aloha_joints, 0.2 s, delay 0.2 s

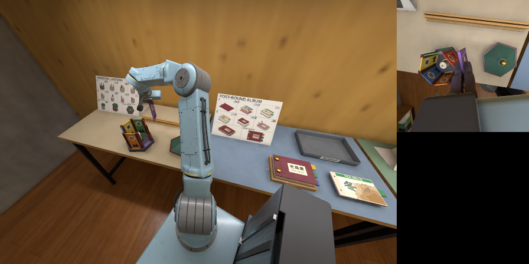R joints -117 -42 -123 85 -79 71 45, 583 -340 305, 23 -35 -91, -83 -55 0, 3. Torso joints 586. Camera -18 114 738, 37 -62 -69, -86 -52 0
[-2.046, -0.732, -2.144, 1.483, -1.381, 1.231, 0.787, 0.04, 0.586]

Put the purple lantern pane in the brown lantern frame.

[-2.296, -0.742, -2.199, 1.427, -1.523, 1.577, 1.263, 0.00, 0.587]
